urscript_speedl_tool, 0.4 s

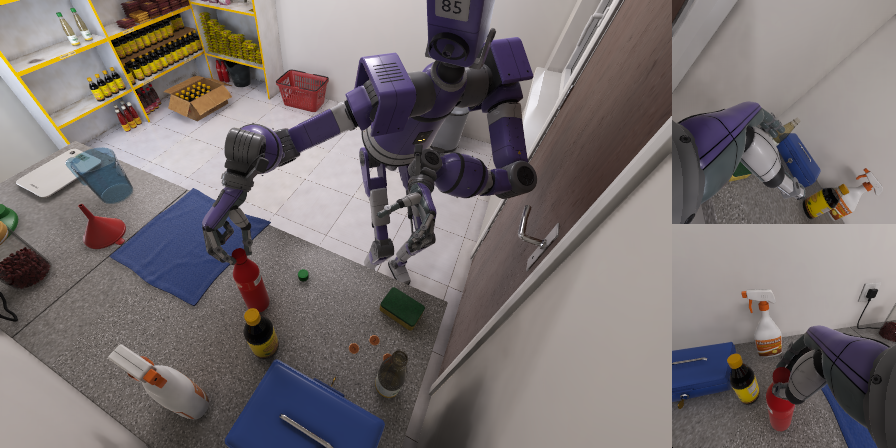R -203 554 386, 31 83 -46, -83 0 -56, 21, tips 15 29 124, 23 64 125, 7 65 125, -10 43 56. L 143 562 467, -80 14 -59, -59 0 81, 86, tips 15 4 124, 21 -97 126, 4 -97 125, -12 -98 122. Camera 1632, 0 76 65, 100 0 0

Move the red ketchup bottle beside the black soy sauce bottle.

speedl(in_tool([0.017, 0.000, -0.015, 0.00, 0.00, 0.00]), a=5) # right
rq_move(187) # right
set_thumb([-0.006, -0.051, 0.014]) # right
set_index([0.003, 0.028, 0.008]) # right
set_middle([0.001, 0.026, 0.008]) # right
set_ring([0.000, 0.000, 0.000]) # right
speedl(in_tool([0.000, 0.000, 0.000, 0.00, 0.00, 0.00]), a=5) # left
rq_move(26) # left
set_thumb([0.000, 0.000, 0.000]) # left
set_index([0.000, 0.000, 0.000]) # left
set_middle([0.000, 0.000, 0.000]) # left
set_ring([0.000, 0.000, 0.000]) # left
